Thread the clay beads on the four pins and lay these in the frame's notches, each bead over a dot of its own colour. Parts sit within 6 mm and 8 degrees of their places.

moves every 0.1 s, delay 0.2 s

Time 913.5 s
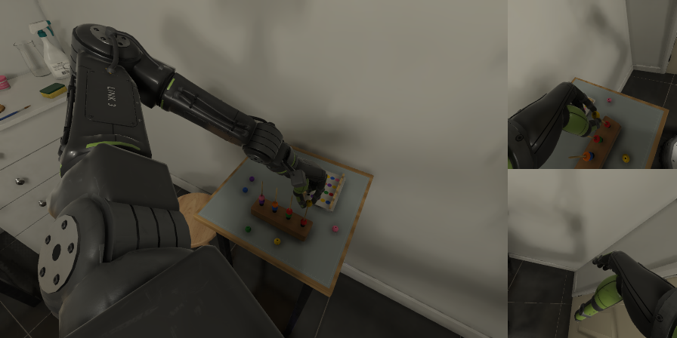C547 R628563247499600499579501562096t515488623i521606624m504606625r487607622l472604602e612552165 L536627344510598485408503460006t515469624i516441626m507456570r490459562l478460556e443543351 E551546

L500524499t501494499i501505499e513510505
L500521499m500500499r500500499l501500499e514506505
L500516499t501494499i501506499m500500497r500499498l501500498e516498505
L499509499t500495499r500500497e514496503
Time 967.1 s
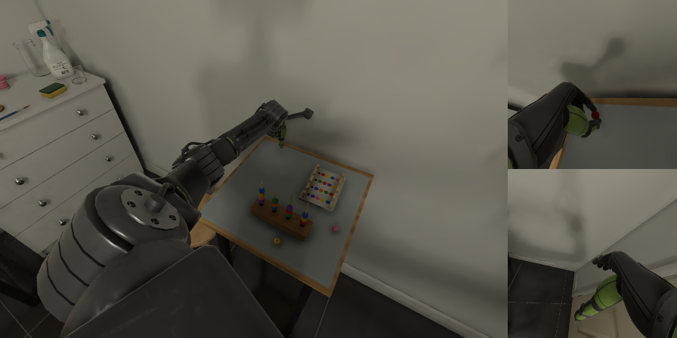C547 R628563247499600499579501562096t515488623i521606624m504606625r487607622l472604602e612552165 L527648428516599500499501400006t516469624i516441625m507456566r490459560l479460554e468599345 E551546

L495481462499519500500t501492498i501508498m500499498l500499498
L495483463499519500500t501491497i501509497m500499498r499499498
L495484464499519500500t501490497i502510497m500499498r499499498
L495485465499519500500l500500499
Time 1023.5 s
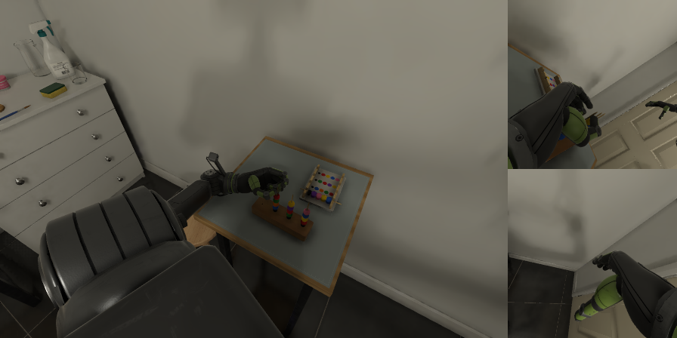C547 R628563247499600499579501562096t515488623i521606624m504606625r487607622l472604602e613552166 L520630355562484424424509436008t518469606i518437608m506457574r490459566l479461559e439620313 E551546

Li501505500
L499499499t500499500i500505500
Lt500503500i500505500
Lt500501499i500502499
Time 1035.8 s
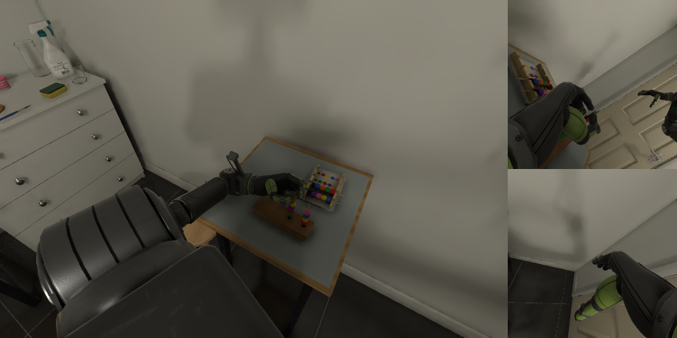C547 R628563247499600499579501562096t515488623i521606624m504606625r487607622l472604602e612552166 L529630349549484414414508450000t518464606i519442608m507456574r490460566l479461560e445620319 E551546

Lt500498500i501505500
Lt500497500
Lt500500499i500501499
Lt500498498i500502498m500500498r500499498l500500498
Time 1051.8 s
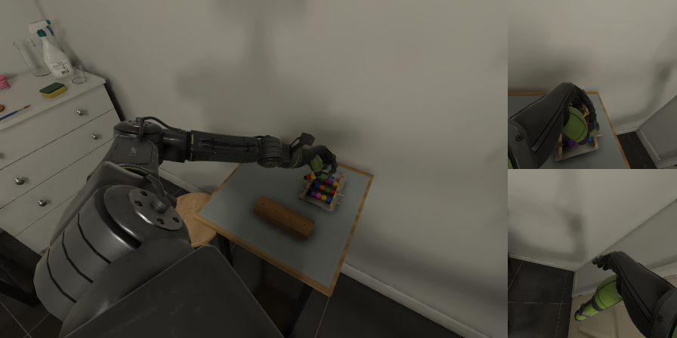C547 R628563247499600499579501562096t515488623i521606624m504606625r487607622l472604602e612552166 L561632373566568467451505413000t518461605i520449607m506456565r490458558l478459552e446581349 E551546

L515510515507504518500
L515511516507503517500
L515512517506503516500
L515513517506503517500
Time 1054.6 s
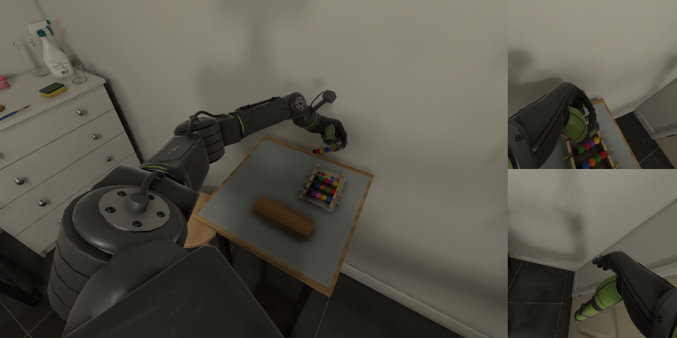C547 R628563247499600499579501562096t515488623i521606624m504606625r487607622l472604602e612552165 L570626395554564446437488423000t518461606i519449608m506456567r490458560l479460554e472586351 E551546

L491488506490500486500
L492491505492500489500
L493494503494500493500
L496495501496500496500
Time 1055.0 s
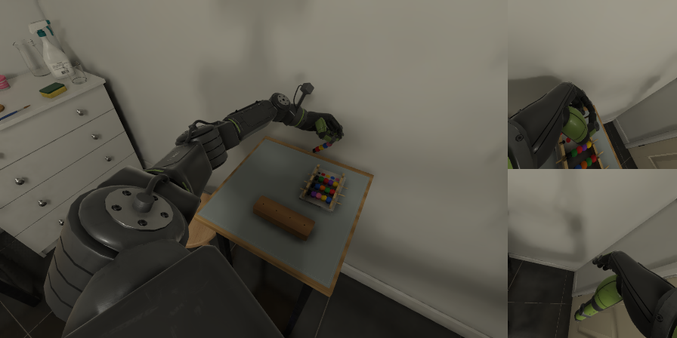C547 R628563247499600499579501562096t515488623i521606624m504606625r487607622l472604602e612552165 L567621397564544438435489425000t518461606i519449608m506456567r490458560l479460554e474589350 E551546

hold
hold
hold
L499499499
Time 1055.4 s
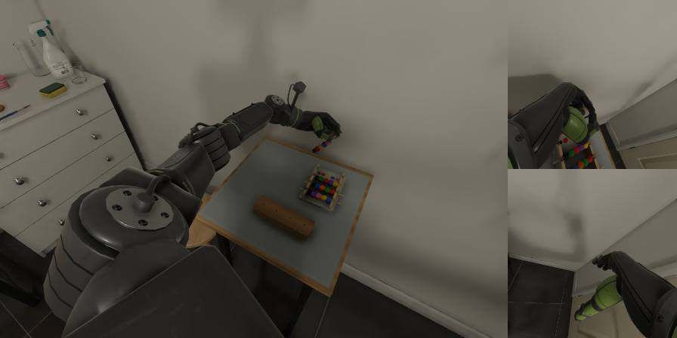C547 R628563247499600499579501562096t515488623i521606624m504606625r487607622l472604602e612552165 L567620398566539436434489425000t518461606i519449608m506456567r490458560l479460554e475589350 E551546

L499496499501499501500
L500491499503499504500
L501491497505499506500
L504497494506498507500e491491504
L506506492507498509500
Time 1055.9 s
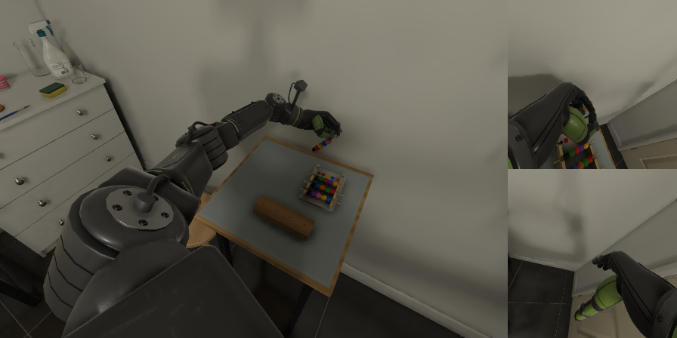C547 R628563247499600499579501562096t515488623i521606624m504606625r487607622l472604602e612552165 L567619398565542437435489425000t518461606i519449608m506456567r490458560l479460554e473589350 E551546

L506512493508497511500
L507516492510497513500
L506516492511497513500
L506516493511497513500
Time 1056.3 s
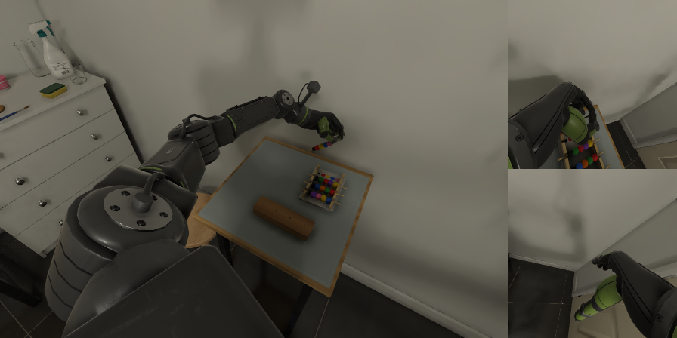C547 R628563247499600499579501562096t515488623i521606624m504606625r487607622l472604602e612552165 L569623396559560446440488421000t518461606i519449608m506456567r490458560l479460554e469585352 E551546

L505517493511496514500
L506517493511496514500
L506517493511497514500
L506518493511497514500
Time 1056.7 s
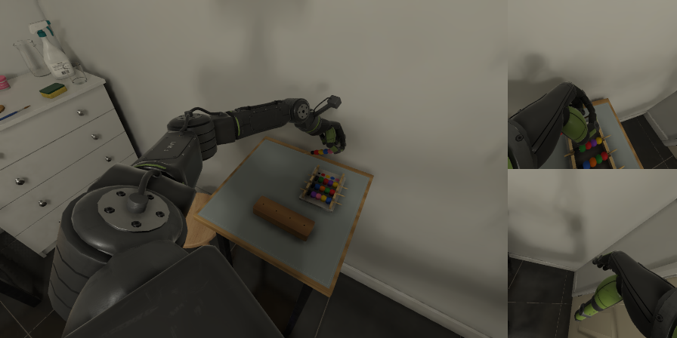C547 R628563247499600499579501562096t515488623i521606624m504606625r487607622l472604602e612552165 L571631393549577459445490417000t518461606i519449608m506456567r490458560l479460554e469582353 E551546

L506518494511497514500
L506519494511496514500e521499499
L506520494511496513500
L504518495509497512500
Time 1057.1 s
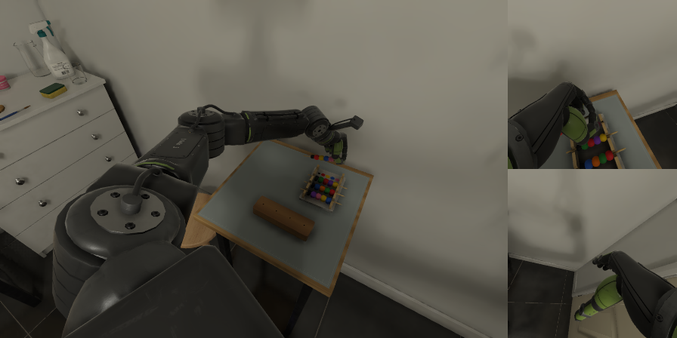C547 R628563247499600499579501562096t515488623i521606624m504606625r487607622l472604602e612552165 L574641391531592476452494412000t518461606i519449608m506456567r490458560l479460554e477581353 E551546

L502514496507498509500
L501509497505499505500
hold
hold
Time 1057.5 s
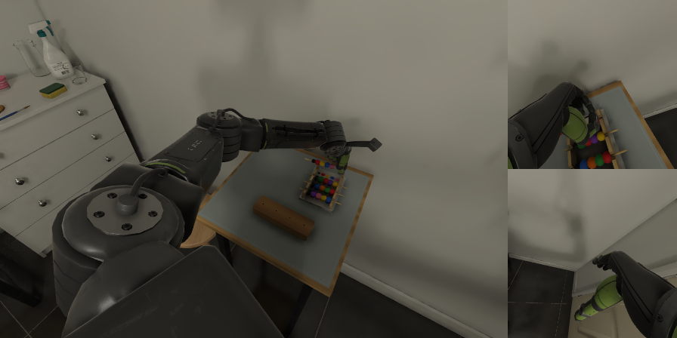C547 R628563247499600499579501562096t515488623i521606624m504606625r487607622l472604602e612552165 L575648390517598489456498410000t518461606i519449608m506456567r490458560l479460554e484582352 E551546

hold
hold
L507501496
L513505493
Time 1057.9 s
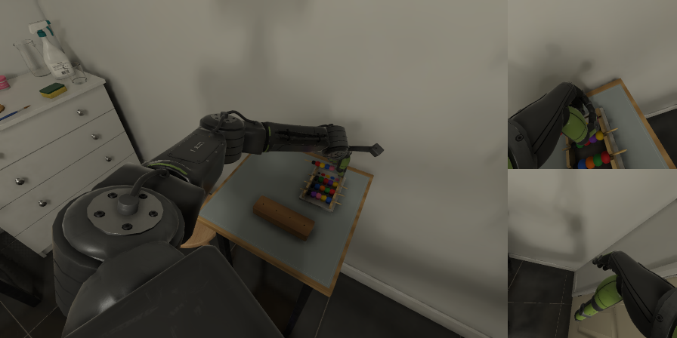C547 R628563247499600499579501562096t515488623i521606624m504606625r487607622l472604602e612552165 L575649390517598490456499410000t518461606i519449608m506456567r490458560l479460554e484582351 E551546

L513510492
L508514495
L503513497
L500509499
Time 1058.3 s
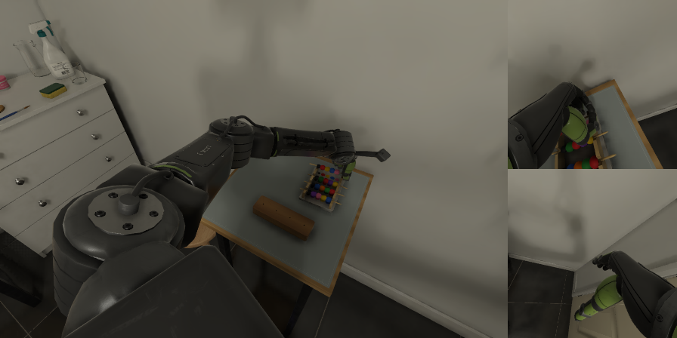C547 R628563247499600499579501562096t515488623i521606624m504606625r487607622l472604602e612552165 L580653388516598490456498410000t518461606i519449608m506456567r490458560l479460554e489585349 E551546

L499504500501500500500
hold
L499499499
hold
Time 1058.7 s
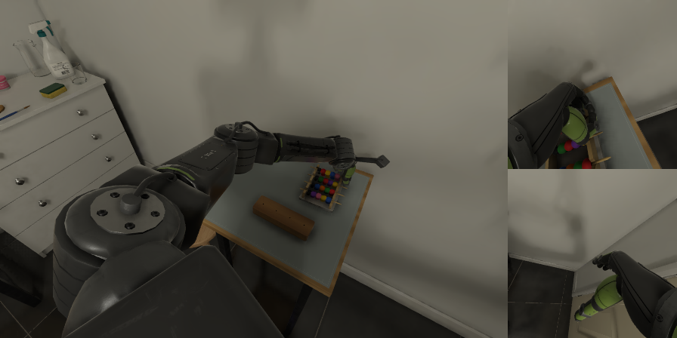C547 R628563247499600499579501562096t515488623i521606624m504606625r487607622l472604602e612552165 L581656387516598491456499410000t518461606i519449608m506456567r490458560l479460554e490586348 E551546

Lt499500500i501502498m500500501
Lt499500500i500501499
Lt500501500i500499500m500500499
L499499500t500503500i499497500m500500499
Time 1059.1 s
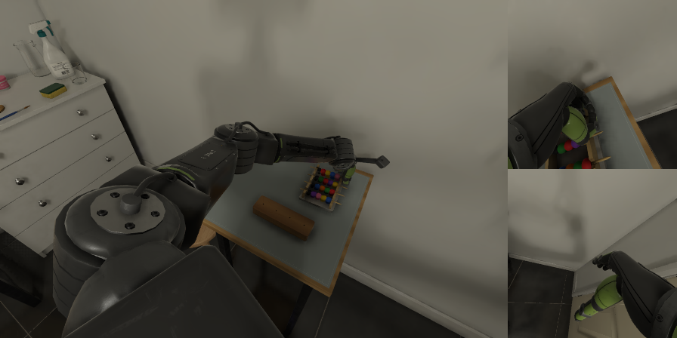C547 R628563247499600499579501562096t515488623i521606624m504606625r487607622l472604602e612552165 L580656387516598491456499410000t518462606i520449607m506456567r490458560l479460554e490586348 E551546

Lt500505500i499495500
L499499499t499514501i498483500m500500502r500500502l500500502
Lt499511501r500502503l500501503
Lt500508501m500500502r500502503l500502503
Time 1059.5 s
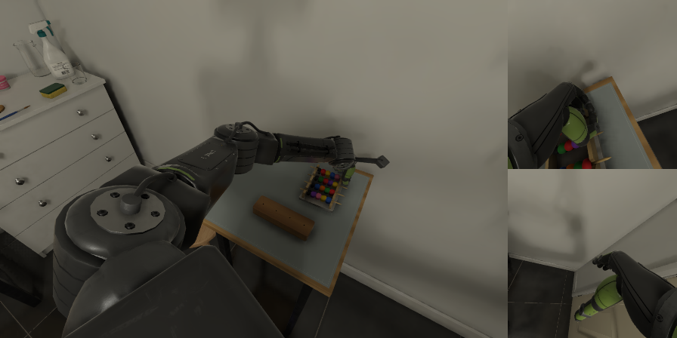C547 R628563247499600499579501562096t515488623i521606624m504606625r487607622l472604602e612552165 L580656387516598491456499410005t518468606i518442608m506456567r490458561l479460555e490587348 E551546

Lt500502500m500500505r500501503l500501503
Lm500500505
Lm500500504r500500502
hold
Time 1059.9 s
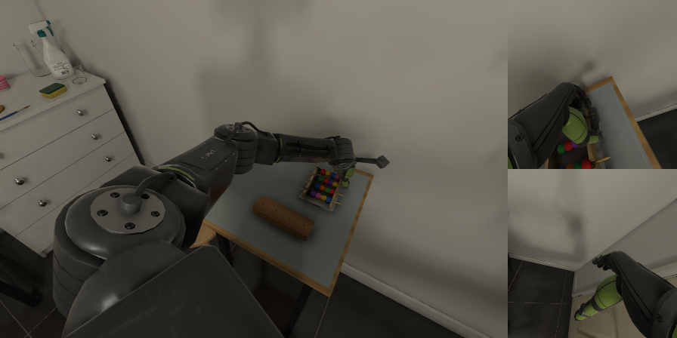C547 R628563247499600499579501562096t515488623i521606624m504606625r487607622l472604602e612552165 L580656387516598491456499410017t517475607i517431607m506456571r490460564l478462558e490587348 E551546

Lr500500501
Ll501500501
L499497499
L499490499
L499480500
L497470501e494486507
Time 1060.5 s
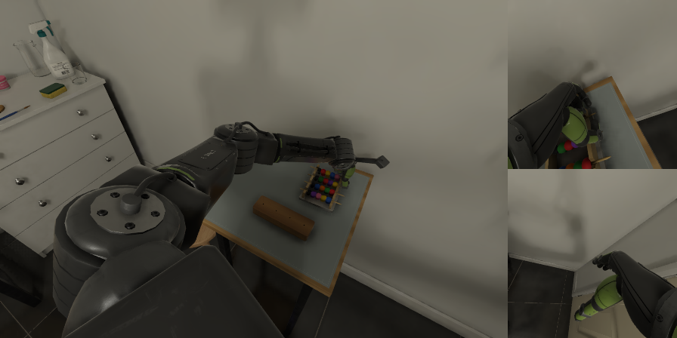C547 R628563247499600499579501562096t515488623i521606624m504606625r487607622l472604602e612552165 L580656387516598491456499410017t517475607i517431607m506456574r490460566l479461560e490586349 E551546

L495464502e492481509
L489464505
L482466509
L475471514
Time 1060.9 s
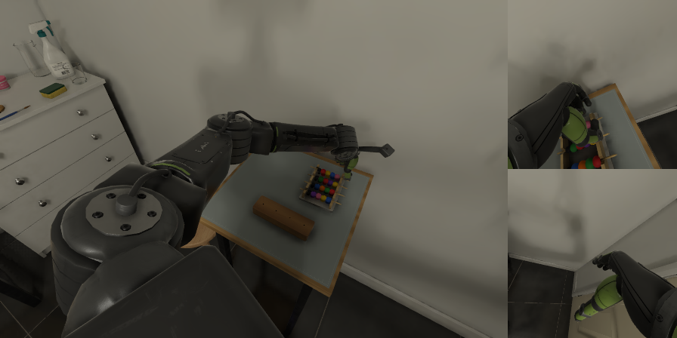C547 R628563247499600499579501562096t515488623i521606624m504606625r487607622l472604602e612552165 L579643388517598491456499410017t517475607i517431607m506456574r490460566l479461560e485579352 E551546

L469474517
L466477518
L466477518
L472481514
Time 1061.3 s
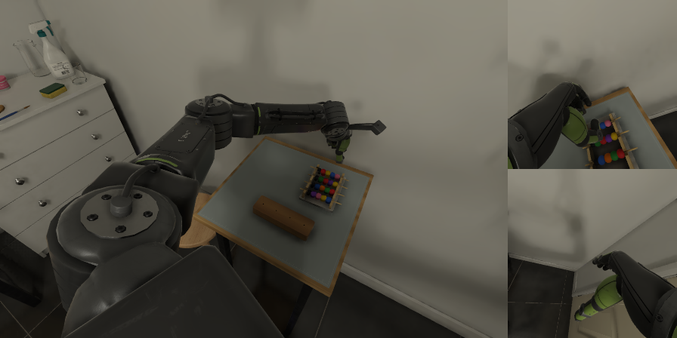C547 R628563247499600499579501562096t515488623i521606624m504606625r487607622l472604602e612552165 L568631395516598491456499410017t517475607i517431607m506456574r490460566l479461560e473573355 E551546

L479486511
L489492506
hold
L499499499
